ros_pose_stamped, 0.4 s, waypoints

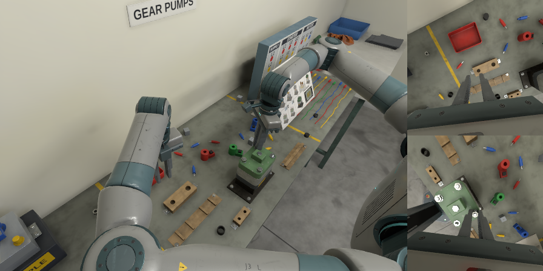R 497 -88 153, 0 0 -100, 78 -62 0, 16. L 640 258 171, 0 -1 -100, -26 -97 1, 27. Base. Camera 271 525 777, 45 -56 -69, -76 -65 4
right_pose: {position: {x: 0.4967, y: -0.0883, z: 0.1533}, orientation: {x: -0.901, y: -0.433, z: 0.000, w: 0.000}}
right_gripper: {position: 0.0161}
left_pose: {position: {x: 0.6403, y: 0.2582, z: 0.1707}, orientation: {x: 0.991, y: -0.132, z: 0.000, w: 0.004}}
left_gripper: {position: 0.0267}
base: {forward: 0.0000, left: 0.0000, turn_left: 0.000}

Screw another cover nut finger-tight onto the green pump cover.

right_pose: {position: {x: 0.4959, y: -0.0883, z: 0.1535}, orientation: {x: -0.999, y: 0.033, z: 0.000, w: 0.000}}
right_gripper: {position: 0.0001}
left_pose: {position: {x: 0.6400, y: 0.2583, z: 0.1709}, orientation: {x: 0.991, y: -0.132, z: 0.000, w: 0.004}}
